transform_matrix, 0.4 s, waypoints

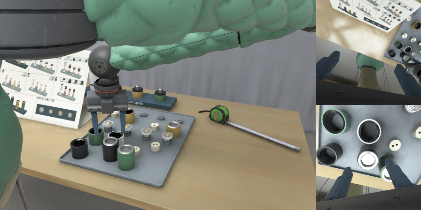R 499 -152 105, 0 1 -100, 30 -95 -1, 66. L 618 173 482, 0 0 -100, 0 -100 0, 110. Camera -150 -400 511, 89 14 -43, 16 -99 1
right matrix: 0.952 0.305 0.001 0.499 0.305 -0.952 0.007 -0.152 0.003 -0.006 -1.000 0.105; gripper: 0.066
left matrix: 1.000 0.001 -0.002 0.618 0.001 -1.000 0.001 0.173 -0.002 -0.001 -1.000 0.482; gripper: 0.110

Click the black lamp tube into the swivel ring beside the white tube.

right matrix: 0.952 0.305 0.002 0.499 0.305 -0.952 0.007 -0.152 0.004 -0.006 -1.000 0.055
left matrix: 1.000 0.001 -0.001 0.618 0.001 -1.000 0.001 0.173 -0.001 -0.001 -1.000 0.482
